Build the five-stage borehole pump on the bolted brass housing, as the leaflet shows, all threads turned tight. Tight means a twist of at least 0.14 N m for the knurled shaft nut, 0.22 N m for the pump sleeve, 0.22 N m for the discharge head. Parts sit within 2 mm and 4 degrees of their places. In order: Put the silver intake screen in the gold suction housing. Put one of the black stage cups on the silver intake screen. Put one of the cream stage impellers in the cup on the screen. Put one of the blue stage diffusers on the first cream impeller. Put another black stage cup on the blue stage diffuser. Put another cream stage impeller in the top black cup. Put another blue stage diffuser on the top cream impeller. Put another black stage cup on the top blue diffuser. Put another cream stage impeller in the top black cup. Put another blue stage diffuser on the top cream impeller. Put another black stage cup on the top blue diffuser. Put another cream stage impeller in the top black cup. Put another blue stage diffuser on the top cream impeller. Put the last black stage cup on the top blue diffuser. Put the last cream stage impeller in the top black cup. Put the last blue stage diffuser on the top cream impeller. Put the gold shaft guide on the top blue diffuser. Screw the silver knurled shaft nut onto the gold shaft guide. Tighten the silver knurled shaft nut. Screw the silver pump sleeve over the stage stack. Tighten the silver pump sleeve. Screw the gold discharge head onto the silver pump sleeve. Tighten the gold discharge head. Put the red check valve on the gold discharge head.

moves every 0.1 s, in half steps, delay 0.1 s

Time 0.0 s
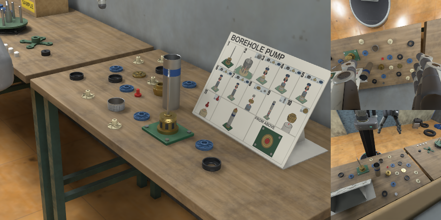C526 R442607683500600500459500591152t500408676i530590678m500590678r470590678e394504603

hold
Ri500503499r500503499
Ri500513494r500513494
Ri500520490r500520490
Ri500528483r500528483
Ri500522485r500522485
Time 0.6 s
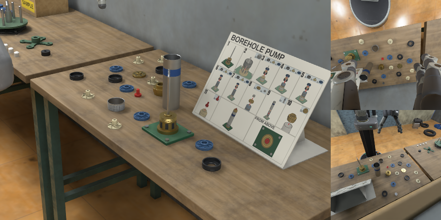C526 R442607683500600500459500591152t500408676i530605671m500590678r470605671e394504603

Ri500512491r500512491
Ri500506494r500506494
hold
Rt500501500m500499500
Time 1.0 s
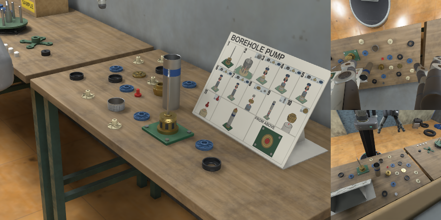C526 R442607683500600500459500591152t500407676i530621660m500590678r470621660e394504603

R503494495t500509500m500491500
R507484491500502500500t500512500m500488500
R519488479502504498500t500511500m500489500
R534502465501506496500t500509499m500490499
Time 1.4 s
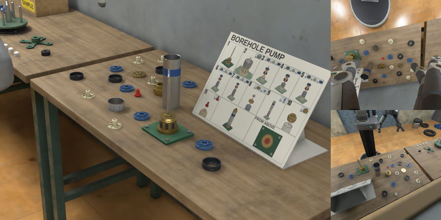C526 R443605682500600500460500592140t500417677i530619662m500580679r470619662e394504603

R541530460503512494500t500507499m500489499
R539564460503516490500t500507499m500489499
R530588470504518485500t500507500m500488500
R520598481504520483500t500507500m500487500
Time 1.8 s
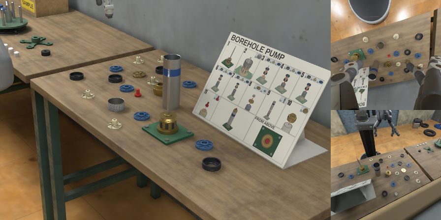C526 R452615673507600502470500595118t500426676i530619662m500567678r470619662e394503600

R512602486504518483500t500508500m500487500
R509606491505518481500t500509500m500495500
R507608491505518481500t500509500m500495500
R505606491503518479500t500509500m500496500
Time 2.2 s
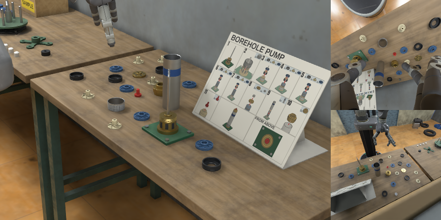C526 R455638670519598503484500599098t500434676i530619662m500555678r470619662e398506605

R503600494501518480500t500509500
R503592494502516482500t500510500
R505586493502514484500t500501500i500505496m500495500r500505496
R505580493502512484500t500502500i500502498m500490500r500502498
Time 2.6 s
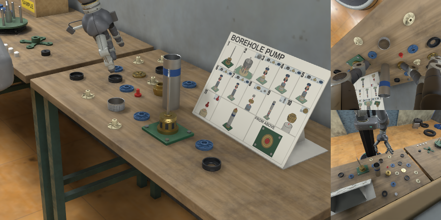C526 R457660668532595500498500600084t500444676i530619662m500551678r470619662e402512620

R503574494500510484500t500503500i500505495m500500501r500505495
R503574494500510486500i500505496m500503500r500505496
R505576495500510486500i500505496r500505496
R504570497498508488500i500505496r500505496
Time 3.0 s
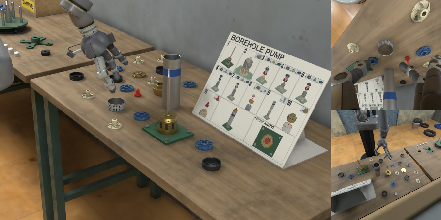C526 R458677667542591497507500600080t500446676i530620661m500549678r470620661e395523642

R502548500499506490500i500504496m500501500r500504496
R502528500i500502498r500502498
Ri500502498r500502498
Ri500503497r500503497
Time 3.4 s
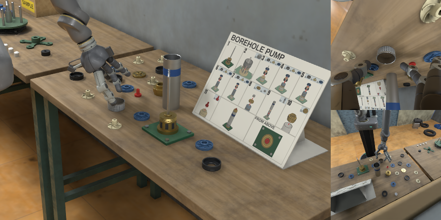C526 R459687666546588495511500599081t500447676i530622659m500550678r470622659e383537658

hold
hold
hold
R500514500i500504496r500504496
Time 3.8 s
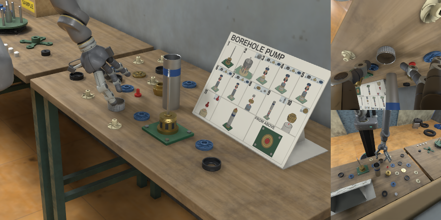C526 R459686666547588495511500599081t500447676i530622659m500550678r470622659e382538659

R498526500
R498528502
R500526502
R502518500
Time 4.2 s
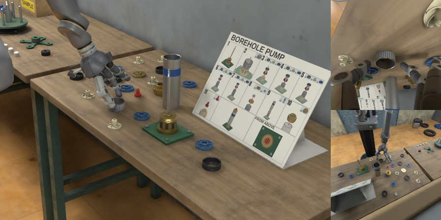C526 R458692667546588495511500599081t500447676i530622659m500550678r470622659e379543663

R500510500
hold
hold
hold
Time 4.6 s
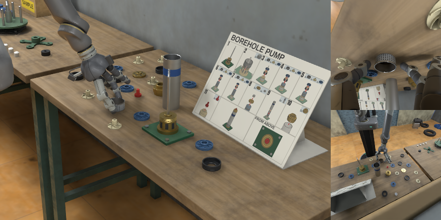C526 R459694667547588495511500599081t500447676i530622659m500550678r470622659e377547666

Rt500504500i500503498m500496500r500503498
Rt500512500m500488500
Rm500488500
Rt500512500m500488500
Rt500512500m500488500
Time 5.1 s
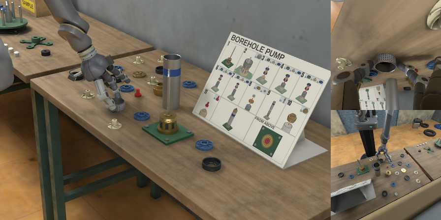C526 R459694667547588495511500599061t500456676i530624657m500540678r470624657e377547666

Rt500508500m500499500
Rt500503499i500498501m500495499r500498501
Rt500505498i500493506m500488497r500493506
Rt500507498i500493506m500482496r500493506
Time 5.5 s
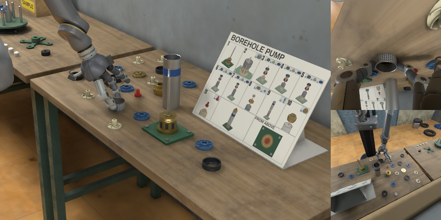C526 R459694667547588495511500599055t500461676i530623658m500538678r470623658e377547666

Rt500508498i500492506m500484496r500492506
Rt500511498i500492506m500484496r500492506
R500500500i500492506r500492506
Ri500492505r500492505
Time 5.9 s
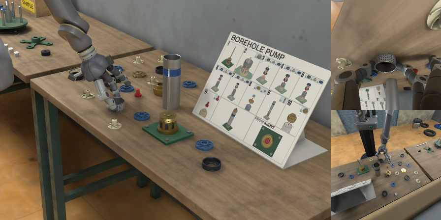C526 R459694667547588495510500599053t500460676i530614665m500536678r470614665e377547666

R500498500i500492505r500492505
R500488498i500492505r500492505
R503476494500502500500i500492505r500492505
R510454484500506500500i500492504r500492504
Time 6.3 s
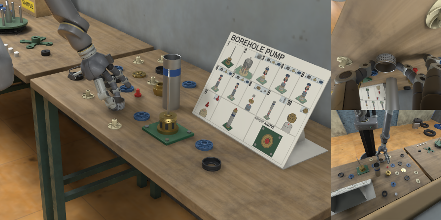C526 R459692666547588495511500599053t500460676i530604672m500536678r470604672e377546665

R516436472500510500500
R525424458500512500500i500495502r500495502
R530422452500514500500
R536422451500516502500
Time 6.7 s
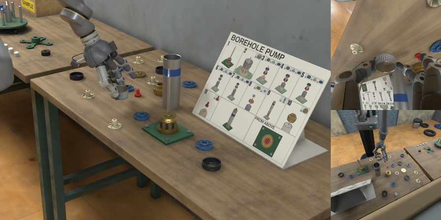C526 R463677659546588492518500598053t500460676i530597675m500536678r470597675e388530652

R538422452500516502500
R540420452498518500500
R542420456498520500500
R547422459500522500500
